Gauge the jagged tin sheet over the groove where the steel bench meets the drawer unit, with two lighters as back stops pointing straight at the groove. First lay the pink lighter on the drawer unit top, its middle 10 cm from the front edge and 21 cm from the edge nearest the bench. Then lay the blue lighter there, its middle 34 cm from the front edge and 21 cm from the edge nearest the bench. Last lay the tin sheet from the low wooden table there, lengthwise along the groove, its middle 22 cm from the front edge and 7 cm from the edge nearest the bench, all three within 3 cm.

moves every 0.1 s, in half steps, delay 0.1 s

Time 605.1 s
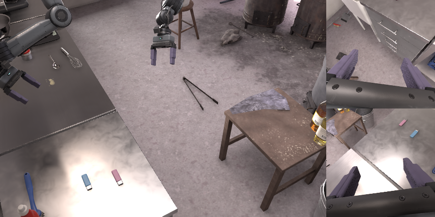C545 R358716489574565483479498402094e381666559 L494720540494570429415533540094e535637649

hold
B501500505
B505499516
B511498532
B516497546
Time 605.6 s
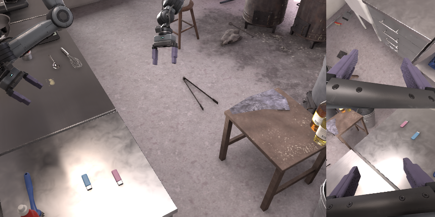C545 R366716485575565487484498401094e386666555 L500720542497570429413533536094e535637654

B519497557
B521497564
B522496568
B521496567
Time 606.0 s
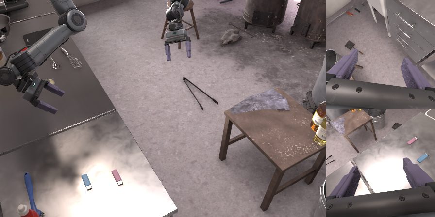C545 R394716473576565500501498400094e399666548 L517719552509570429408533521094e533637666

B520497562
B517498552
B513498540
B508498525
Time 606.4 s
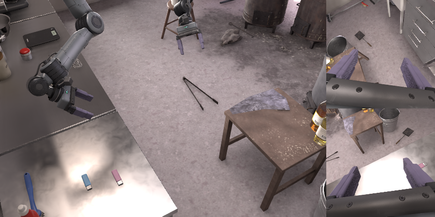C545 R427716466575565513519498402094e419666540 L533719566522570432406534504094e528637681

B503499510
hold
hold
R500502500 L500502500 B500500501
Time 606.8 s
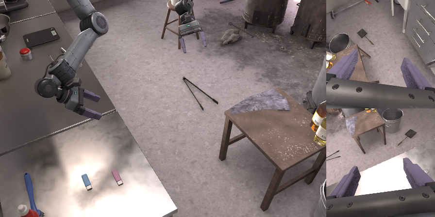C545 R432716466574565515522499402094e424666539 L535720569524570433406533501094e526637685

R501512498e500512500 L500512500e500512500
R502526501e500528500 L500526500e500526500
R499538502e500538500 L500538500e500538500
R500546500e500540500 L500546500e498542499
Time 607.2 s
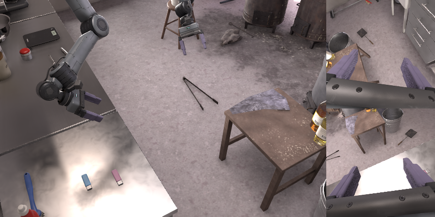C545 R432720466574565516522498402094e424669539 L535724569524570433406533501094e526640685

R501548498e501540498 L500548500e498544499
R500546500e501540498 L500546500e498544499
R500542500e500540500 L500542500e500540500
R500540500e500540500 L500540500e500540500
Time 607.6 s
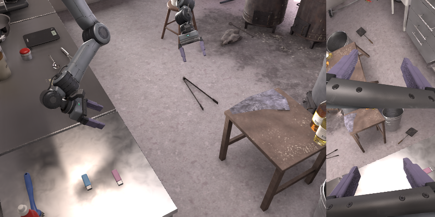C545 R432731466574565516522498402094e424678539 L535734569524570433406534501094e526650685

R500538500e500540500 L500538500e500540500
R500538500e500540500 L500538500e500538500
R500538500e500540500 L500538500e500538500
R500540500e500540500 L500540500e500540500
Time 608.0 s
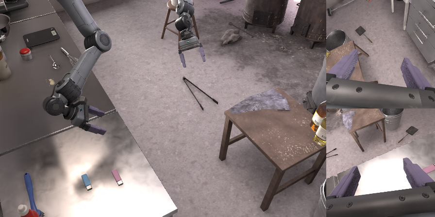C545 R432741466574565516522498402094e424689539 L535744569524570433406533501094e526661685

R500540500e500540500 L500540500e500540500
R500538500e500540500 L500538500e500538500
R500536500e500540500 L500536500e500538500
R500532500e499540502 L500532500e501536503
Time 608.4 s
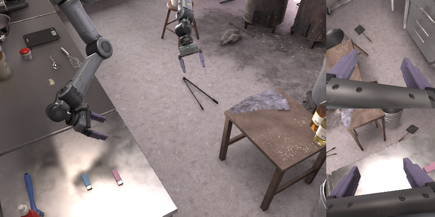C545 R432748466574565516522498402094e424696539 L535752569524570433406533501094e526668685

R500520500e501534503 L500520500e503528504
R500508500
L502500501
hold
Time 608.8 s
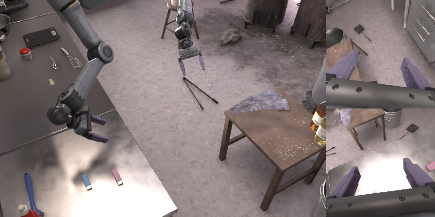C545 R432752466574565516522498402094e424703539 L535755569524570433406534501094e526674685

hold
L498502499
R501500498500502500493 L499502502
R503502493501506503500 L495504511
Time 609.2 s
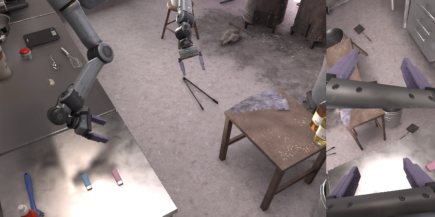C545 R432752466574565515521498402094e425702539 L535756569524570433406533501094e526674685

R506506483504512506471 L485508526503502504500
R512512466505526513500 L472516551506504505500
R517514450507540519476 L459522573506504505500
R522518440509550519500 L450526592508506506500
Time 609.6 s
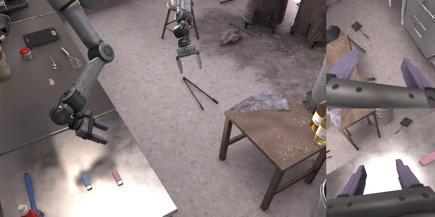C545 R434754460571570506507502400058e425702538 L530758577521572434405531504094e525672690

R523520433508556521500 L445528598509506509500
R525518428505560518500 L445530598509506509500
R522518429504562515500 L444530600511506510500
R524518430502562514500 L444528600511506510500
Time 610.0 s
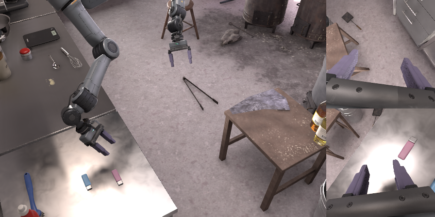C545 R440758445558579482463506407052e432696536 L518764599514578439404525510094e521667703

R523516431499562511500 L446528601510508507500
R522516431497562507500e549440481 L446530601509508509500
R519520436495558506500 L443530602509506509500
R515526450496548505500 L443530602509506509500
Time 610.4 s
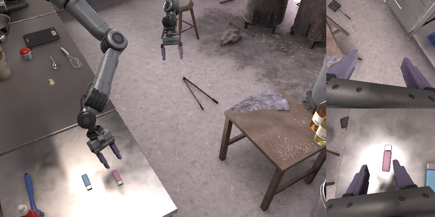C545 R444762429538583459425502434052e443683531 L506771622505583445403517517094e517661713

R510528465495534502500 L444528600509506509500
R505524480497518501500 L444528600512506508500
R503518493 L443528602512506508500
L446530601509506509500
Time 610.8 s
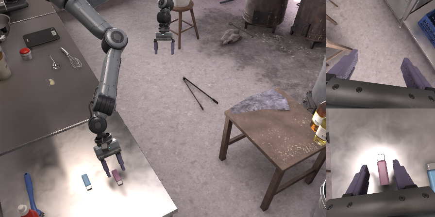C545 R446767423528582450412500452052e445679527 L493777645497587452403510522094e512655720

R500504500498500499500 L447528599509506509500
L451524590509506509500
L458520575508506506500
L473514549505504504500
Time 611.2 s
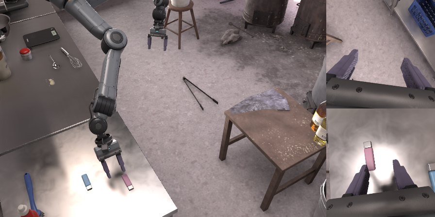C545 R446768422528582450412500452052e445679527 L482783665490590458404502527094e509653723

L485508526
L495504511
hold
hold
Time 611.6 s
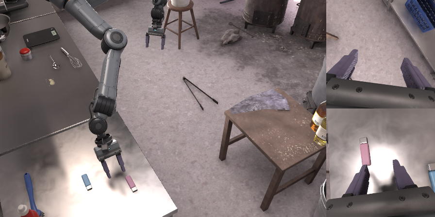C545 R447768422528582450412500452052e445679527 L479784671488590459404500528094e509653724

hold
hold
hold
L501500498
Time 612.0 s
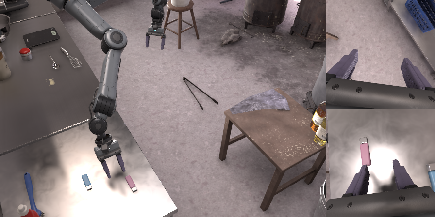C545 R447768422528582450412500452052e445679527 L479784671488590459404500528094e509653724

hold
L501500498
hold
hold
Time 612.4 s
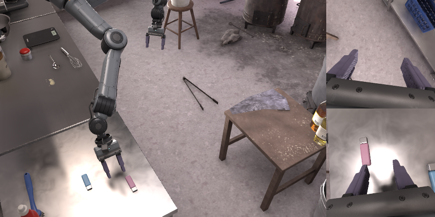C545 R447768422528582450412500452052e445679527 L479784671488590459404500528094e509653724

R506500496
R515500492
R530498483
R545500475
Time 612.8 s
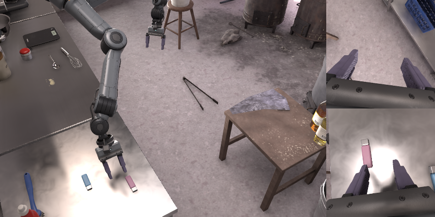C545 R449768421528582450412500452052e444679526 L479784670488590459404500528094e509653724

R551500471
R548498474
R533498482
R518500491
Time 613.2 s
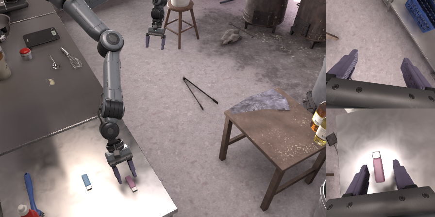C545 R459768415528582450412500452052e442677520 L479784670488590459404500528094e509653724

hold
R503500499
hold
hold
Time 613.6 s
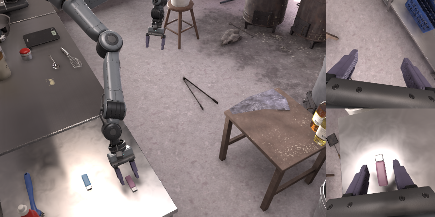C545 R461768414528582450412500452052e441677518 L479784671488590459404500528094e509653724

hold
R501504498
R503508495
R503510495500498500500
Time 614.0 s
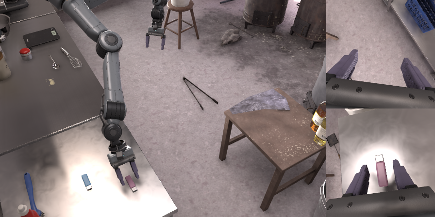C545 R461769414528582450412500452052e441677518 L479784671488590459404500528094e509653724

R503508495
R503510495
R502510496
R500510500
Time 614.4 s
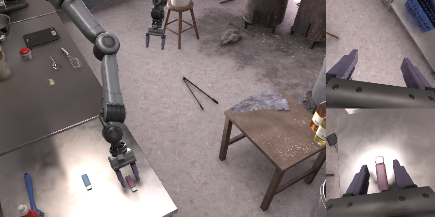C545 R462771413528582450413500451052e438678515 L479784670488590459404500528094e509653724

R502510501
R500510500
R500510500
R500512500
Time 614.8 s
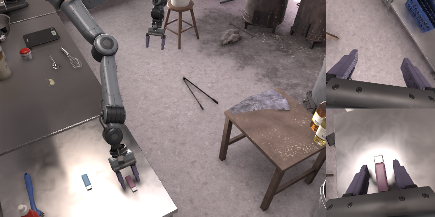C545 R462773413528582450413500451052e437678514 L479784670488590459404500528094e509653724

R498512499
R498512499
R500510500
R500500500
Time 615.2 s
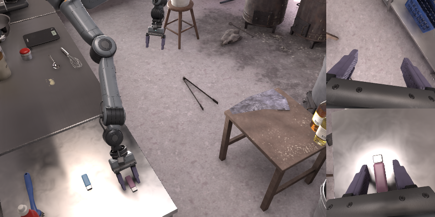C545 R462775413528582450413500451052e435679513 L479784671488590459404500528094e509653724

hold
hold
hold
hold
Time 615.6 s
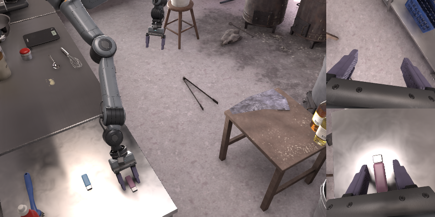C545 R462775413528582450413500451052e435679513 L479784670488590459404500528094e509653724

hold
hold
R500498500500500500460
R500498500500500500460
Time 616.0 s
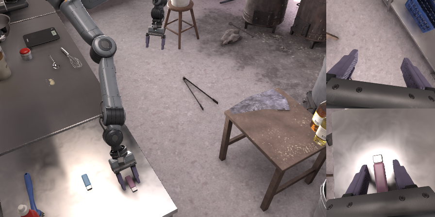C545 R462775413528582450413500451052e435679513 L479784671488590459404500528094e509653724

R502498501500500500460
hold
hold
R498500499500500500460
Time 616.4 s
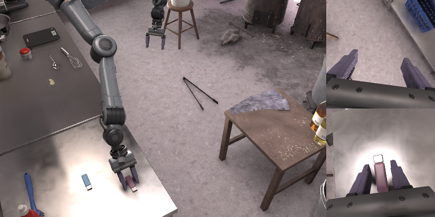C545 R462774413528582450413500451035e435679513 L479784671488590459404500528094e509653724

R498500499500500500472
R500500500
hold
hold
